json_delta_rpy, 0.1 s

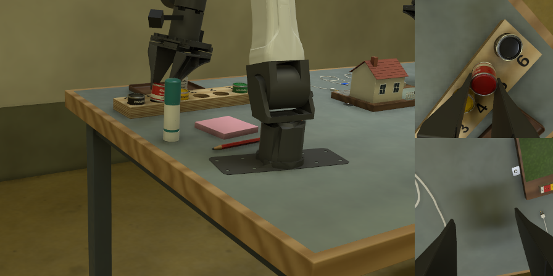R 399 -296 117, -3 -1 -100, -8 100 0, 75. L 348 397 49, -7 20 -98, 76 64 7, 31. Camera -629 684 285, 88 -35 -31, -35 -94 5

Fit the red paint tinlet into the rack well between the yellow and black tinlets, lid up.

{"left": {"position": {"x": 0.6, "y": -2.1, "z": -1.6}, "grip": 0.36}}
